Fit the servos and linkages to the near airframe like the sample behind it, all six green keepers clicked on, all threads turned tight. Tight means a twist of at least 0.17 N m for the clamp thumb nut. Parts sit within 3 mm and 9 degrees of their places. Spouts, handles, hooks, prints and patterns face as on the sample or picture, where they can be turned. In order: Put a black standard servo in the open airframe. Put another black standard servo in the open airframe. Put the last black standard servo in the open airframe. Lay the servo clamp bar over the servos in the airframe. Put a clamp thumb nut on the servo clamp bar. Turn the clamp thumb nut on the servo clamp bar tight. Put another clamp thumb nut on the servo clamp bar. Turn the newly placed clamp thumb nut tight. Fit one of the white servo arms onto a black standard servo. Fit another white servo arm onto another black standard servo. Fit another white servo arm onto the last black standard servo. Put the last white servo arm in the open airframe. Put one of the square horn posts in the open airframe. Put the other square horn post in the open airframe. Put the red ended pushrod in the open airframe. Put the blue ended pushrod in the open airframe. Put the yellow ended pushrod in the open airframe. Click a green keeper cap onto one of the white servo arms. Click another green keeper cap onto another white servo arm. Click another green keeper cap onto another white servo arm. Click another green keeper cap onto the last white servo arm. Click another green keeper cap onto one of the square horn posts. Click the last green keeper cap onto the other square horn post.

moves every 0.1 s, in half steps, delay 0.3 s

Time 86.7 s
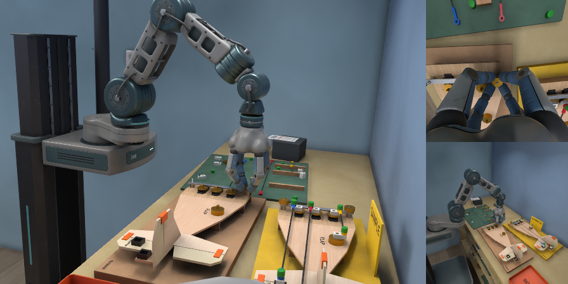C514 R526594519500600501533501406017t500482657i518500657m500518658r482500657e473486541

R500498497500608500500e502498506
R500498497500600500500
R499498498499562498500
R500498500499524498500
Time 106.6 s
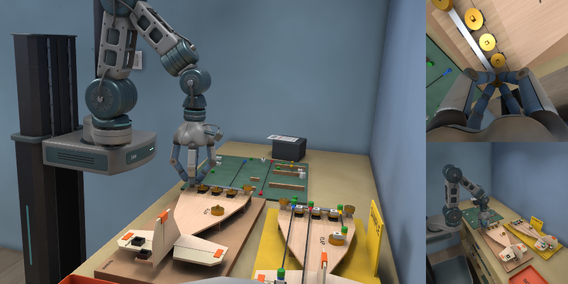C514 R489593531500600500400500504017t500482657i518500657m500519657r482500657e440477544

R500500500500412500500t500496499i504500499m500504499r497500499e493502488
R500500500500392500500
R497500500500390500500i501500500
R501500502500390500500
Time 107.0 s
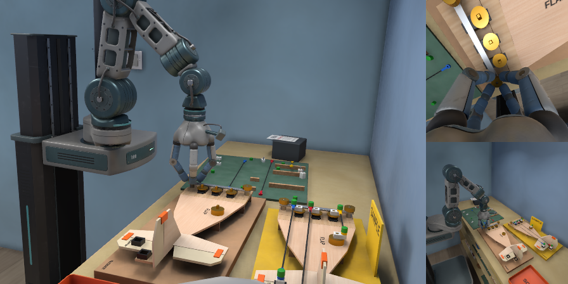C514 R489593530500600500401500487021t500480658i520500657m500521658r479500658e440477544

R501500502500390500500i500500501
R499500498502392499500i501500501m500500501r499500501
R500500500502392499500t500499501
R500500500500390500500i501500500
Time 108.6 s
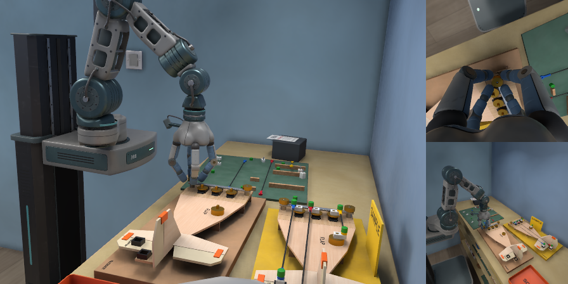C514 R489593530500600500597500525028t500476658i523500657m500524658r477500658e438479541

R500498500500390500500
R503498500500392500500
R500500500500392500500
R497500500500390500500
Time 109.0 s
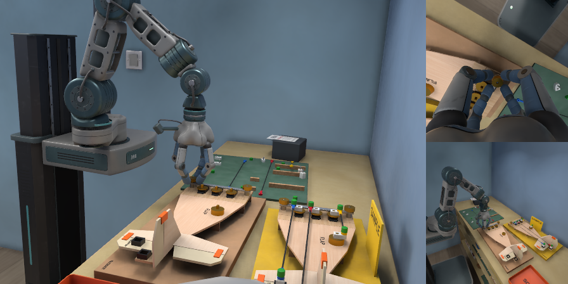C514 R489593530500600500548500588028t500476658i523500657m500524658r477500658e437480540

R500500500500390500500
R500500500500392500500
R500500500500398500500t500506500i495500500m500494500r505500500
R500500500502428499500
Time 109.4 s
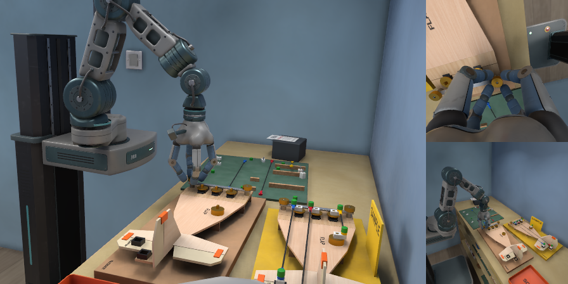C514 R489593530500600500469500595028t500476658i523500657m500524658r477500658e437480540

Rt500506500i495500500m500494500r505500500
R500500500500532500500t500501499i495500500m500499499r501500500
R500500500500584500500t500504498i496500498m500494497r505500498
R500500500500608500500t500507496i492500495m500489494r510500495
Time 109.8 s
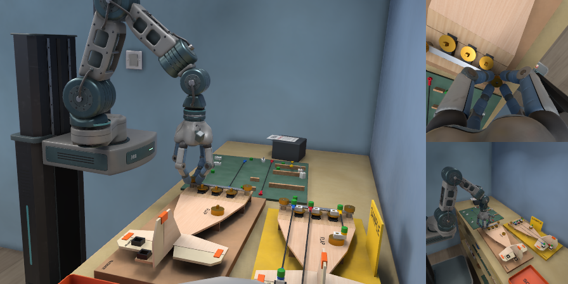C514 R489593531500600500415500552021t500480658i521500658m500520658r479500658e437480540

R500500500500612500500t500509495i489500493m500486493r513500493
R500500500500612500500t500508496i489500494e497502500
R500498500500612500500
R500498500500612500500r511500495
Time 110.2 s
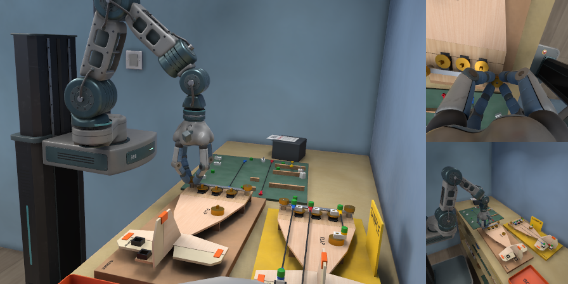C514 R489593530500600500449500586018t500482658i518500657m500519658r481500658e437479540

R501498502500612500500
R500498500500612500500
R502498499500612500500
R502498499501612502500
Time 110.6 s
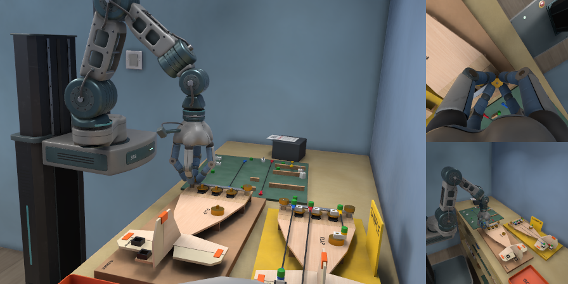C514 R489594531500600500529500596017t500483657i518500657m500519657r482500657e437479540

R502498499500612500500
R502498499500612500500e499502498
R502498499500612500500
R502498499500612500500
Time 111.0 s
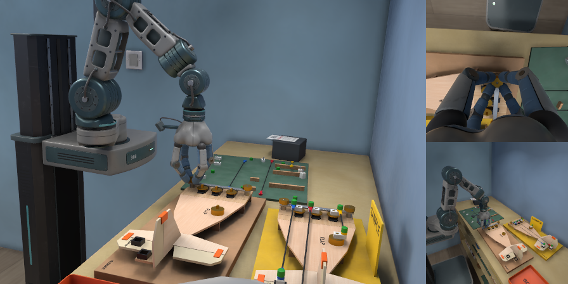C514 R489594531500600500591500542017t500482657i518500657m500519657r482500657e437479541

R502498499500612500500
R500498497500612500500
R500498497500612500500
R500498497500612500500
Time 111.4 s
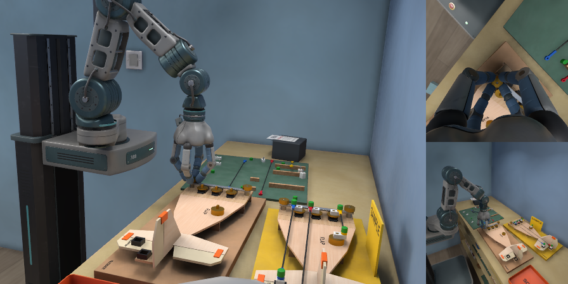C514 R489594531500600500592500461017t500482657i518500657m500518657r482500657e438479541

R500498497499612498500
R499498498499612498500e497500500
R499498498500612500500
R499498498500612500500
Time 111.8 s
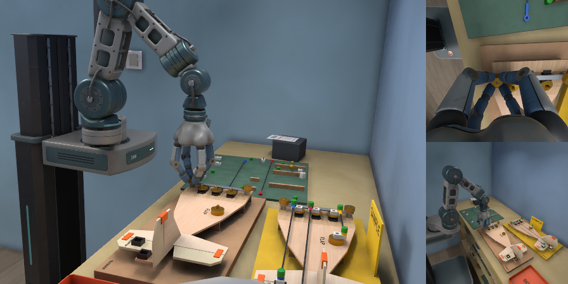C514 R489594531500600500533500406017t500482657i518500657m500518657r482500657e439478541

R499498498500612500500
R499498498500612500500
R499498498500612500500
R500498500500612500500
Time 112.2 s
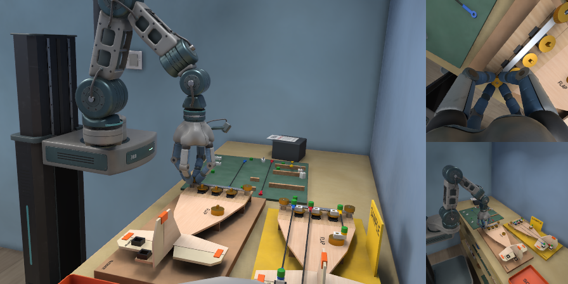C514 R489594531500600500452500412017t500482657i518500657m500518657r482500657e439478542

R500498500500604500500e498500501
R500498500500564500500
R500498500500522500500
R500498500498504501500
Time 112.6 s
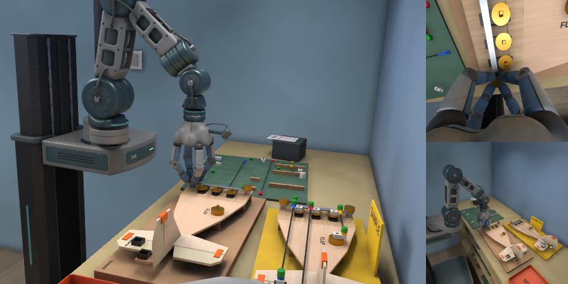C514 R489594531500600500403500477017t500482657i518500657m500519657r481500657e440477543

hold
hold
hold
hold
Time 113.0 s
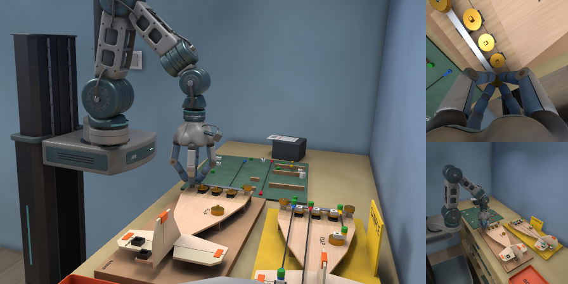C514 R489594531500600500400500506017t500482657i518500657m500519657r481500657e440477543

Rr512500494
R500496500
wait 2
R500496500500496500500t500504498i495500497m500494497r506500497
R500496500500486500500t500499500i499500500m500499500r499500500
R499496498500450500500t500498500i502500500m500502500r498500500
R499496498500412500500t500496500i504500500m500504500r496500500
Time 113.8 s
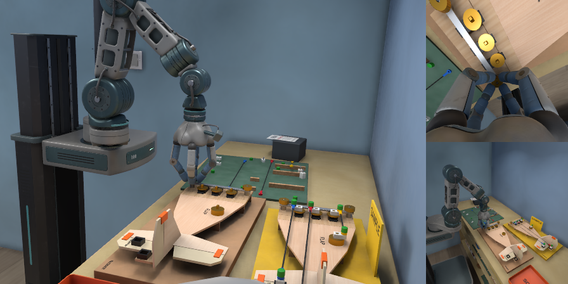C514 R489594531500600500400500505017t500482657i518500657m500519657r481500657e440477543

R500498500500394500500
R498500501500390500500i502500500
R500500500500388500500t500499500
R500500500500390500500t500499500i501500500
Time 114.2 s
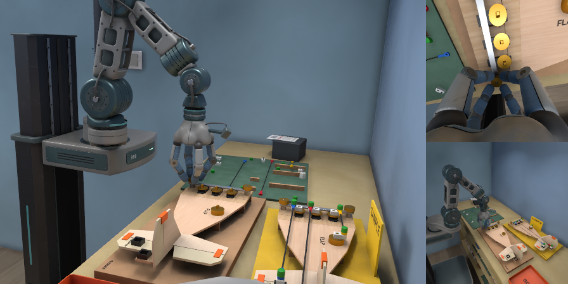C514 R489593530500600500408500460024t500479657i521500657m500522658r478500658e439477543

R500500500500390500500
R500500500501390502500
R500500500501390502500i501500501
R500500500500390500500
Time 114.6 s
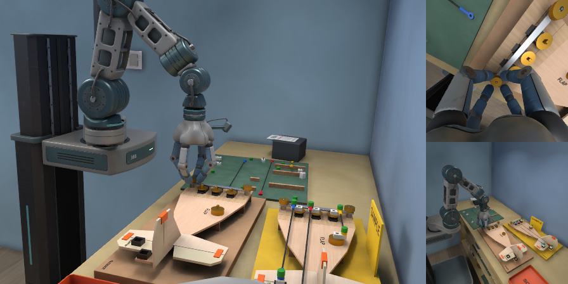C514 R489593530500600499467499406027t500477657i522500657m500523657r477500657e439478542

R500500500500390500500
R500500500500390500500
R500500500500390500500
R500500500500390500500
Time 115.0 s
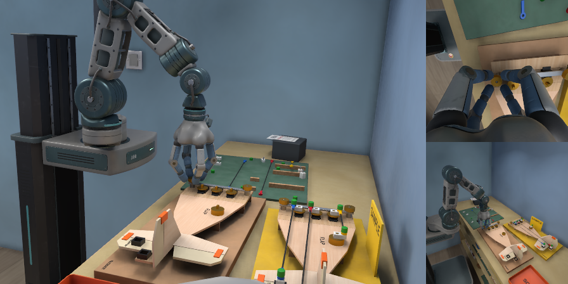C514 R489593530500600500547500412027t500477657i524500658m500523657r477500657e438478542

R500500500500390500500
R500500500500392500500
R500500500500392500500e494506495
R498500501500390500500
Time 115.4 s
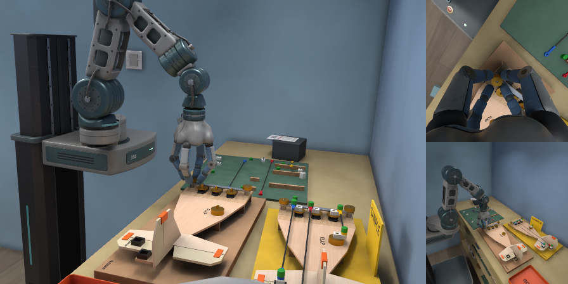C514 R489593530500600500597500475027t500477657i524500658m500523657r477500657e438478541

R498500501500390500500
R503500500500390500500
R502500499498390501500
R499500498500390500500
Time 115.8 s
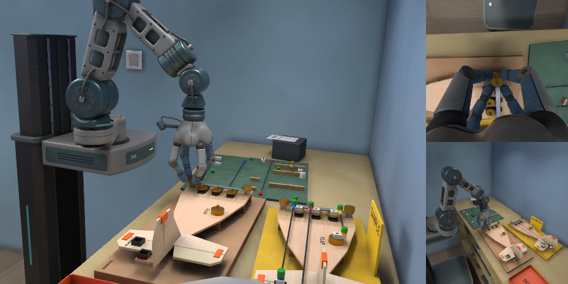C514 R489593531500600500585500553027t500477657i524500658m500523657r477500657e437479540

R500500500500390500500
R500500500500390500500
R498500501500390500500
R498500501500390500500
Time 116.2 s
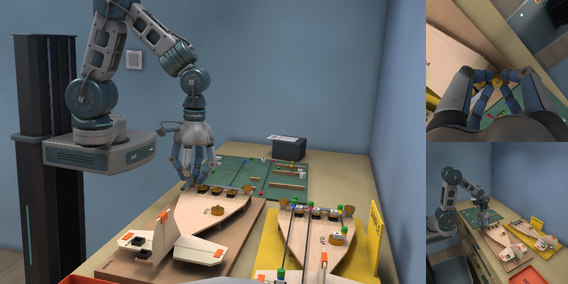C514 R489593530500600500518500598027t500477657i524500658m500523657r477500657e437479540

R500500500499390498500
R502500499499396498500t500504500i494500500m500495500r505500500
R500498500500428500500
Rt500504500i494500500m500495500r505500500
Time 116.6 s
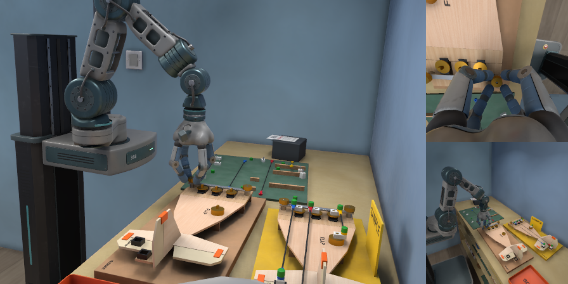C514 R489593531500600500440500580027t500477657i524500658m500523657r477500657e437480540

R500500500500534500500t500505500m500499500r500500499
R500500500500584500500t500502499i495500498m500495498r504500498
R500500500500608500500t500504497i491500495m500490495r509500495e499502498
R500500500500612500500t500506496i486500493m500486493r513500494
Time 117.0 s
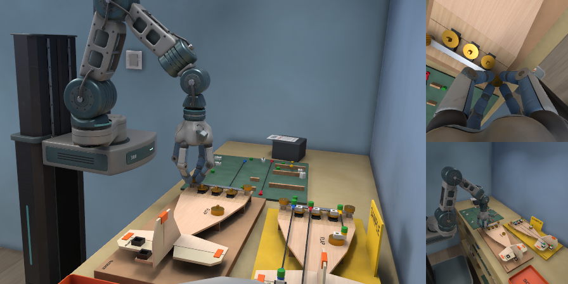C514 R489593531500600500414500551021t500480658i520500658m500520658r480500658e436480540

R500500500500612500500
R500500500500612500500i488500494
R500498500500612500500m500488494r511500495
R500498500500612500500
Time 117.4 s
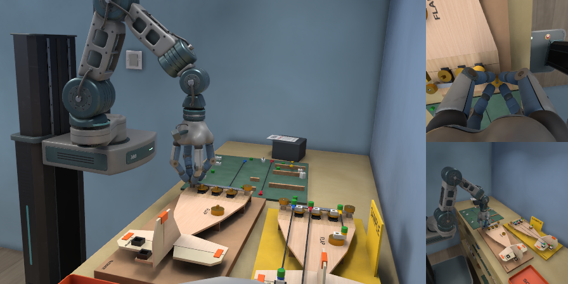C514 R489593530500600500476500597017t500482656i518500657m500519657r481500657e437480540

R502500499500612500500
R502498499500612500500
R502498499500612500500e497502500
R502500499500612500500
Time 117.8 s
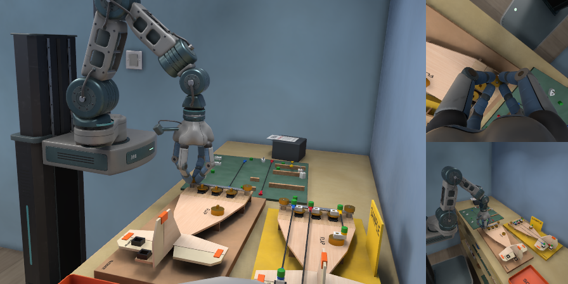C514 R489593531500600500556500583017t500482656i518500658m500519657r481500657e437479540

R502498499500612500500
R502498499500612500500
R502500499500612500500
R500500497500612500500
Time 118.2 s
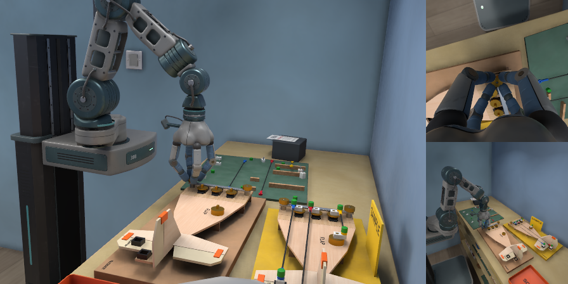C514 R489593531500600500599500514017t500482656i518500658m500519657r482500657e437479541

R500498497500610500500
R500498497500612500500
R500498497499612498500e499500498
R499500498499612498500
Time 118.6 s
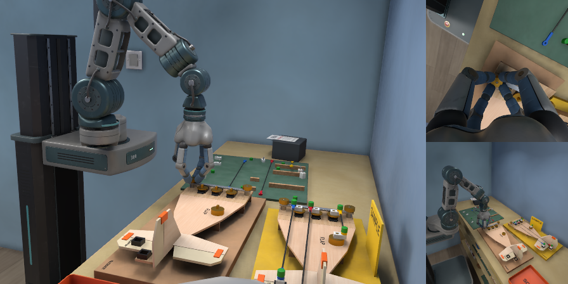C514 R489593531500600500577500436017t500482656i518500658m500518657r482500657e438479541

R499498498500612500500
R500498497500612500500
R499500498500612500500
R499498498500612500500
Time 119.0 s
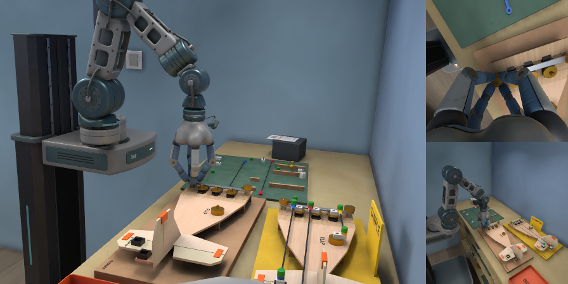C514 R489593531500600500505500400017t500482656i518500658m500518657r482500657e438478541

R499498498500612500500
R499500498500612500500e498500501
R500498500500612500500
R500498500500604500500
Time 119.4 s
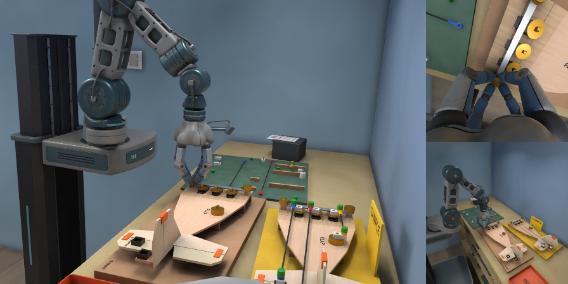C514 R489593531500600500429500430017t500482656i518500657m500518657r481500657e439478542

R500500500498566501500
hold
hold
hold
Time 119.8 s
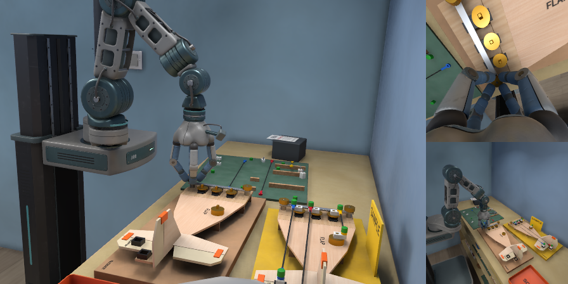C514 R489593531500600500400500499017t500482656i518500657m500519657r481500657e439477543

R500498500500496500500t500503499i493500497m500494497r505500498
R500498500500486500500t500499500i499500500m500499500r499500500
R500498500500448500500t500498500i502500500m500502500r498500500
R500500500500410500500t500497500i503500500m500503500r497500500
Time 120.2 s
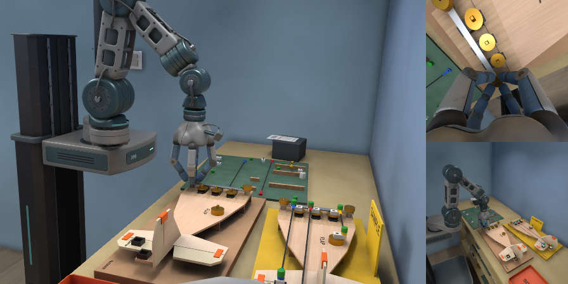C514 R489593531500600500400500503017t500482656i518500657m500519657r481500657e440477543

R500500500500394500500
R500500500500392500500
R500500500500390500500
R500500500500390500500t500499500i503500500m500501500
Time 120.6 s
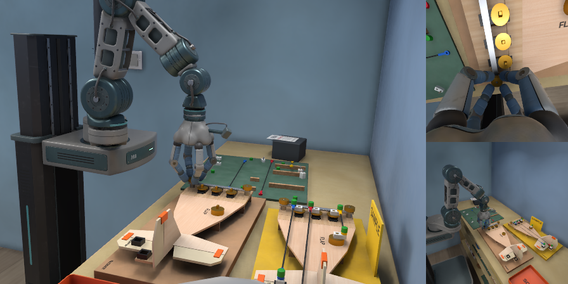C514 R489593530500600500409500458023t500479657i521500658m500521657r478500657e439477543

R500500500500390500500r499500500
R500500500500390500500t500498501m500501500
R499500498500392500500
R500500500501392502500
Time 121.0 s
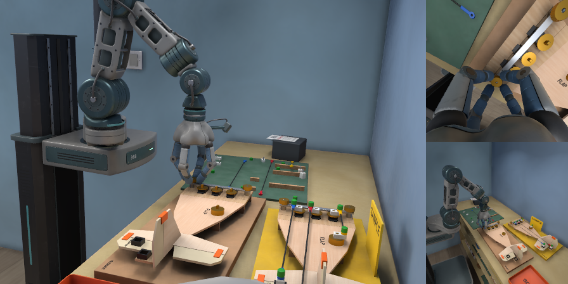C514 R489593531500600500469500405025t500478657i522500658m500522657r478500657e439478542

R500500500501390502500
R500500500500390500500e492506493
R498500501500390500500
R498498501500390500500
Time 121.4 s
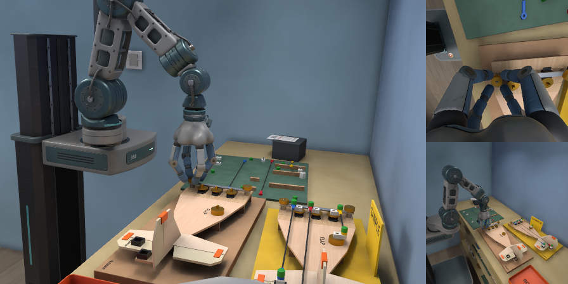C514 R489593530500600500548500412027t500477658i524500658m500523657r477500657e438478542

R503500500500392500500
R502500499500392500500
R499500498500390500500
R500500500500390500500
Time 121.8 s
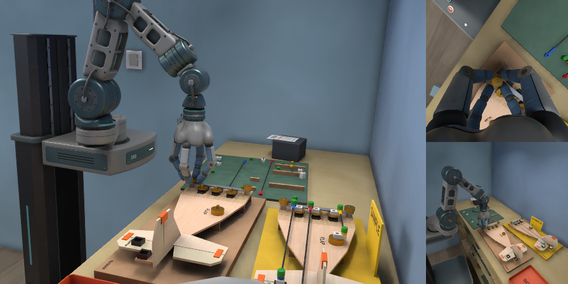C514 R489593531500600500597500476027t500477658i524500658m500523657r477500657e437479541

R500500500500390500500
R500500500500392500500
R500500500500392500500
R501500502500390500500
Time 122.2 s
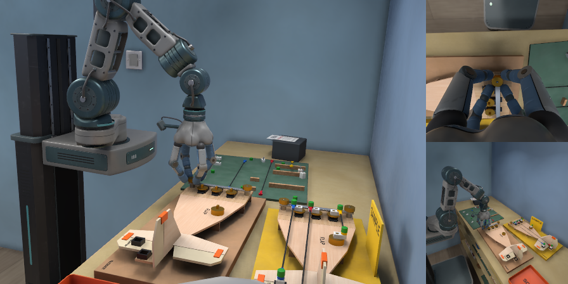C514 R489593530500600500584500554027t500477658i524500658m500523657r477500657e437479540

R500500500500390500500
R500500500500390500500
R500500500500390500500
R500500500499390498500
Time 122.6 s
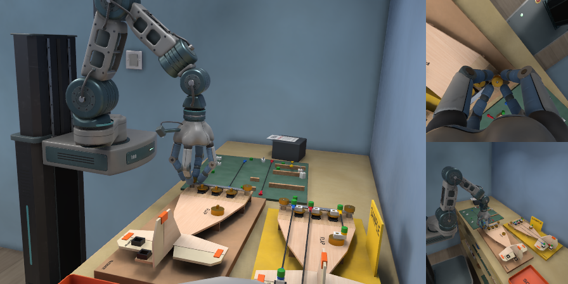C514 R489593531500600500518500598027t500477658i524500658m500523657r477500657e437479540

R500500500499392498500
R498498501500398500500t500505500i494500499m500495500r504500500
R500500500500428500500
R500500500t500505500i494500500m500495500r504500500
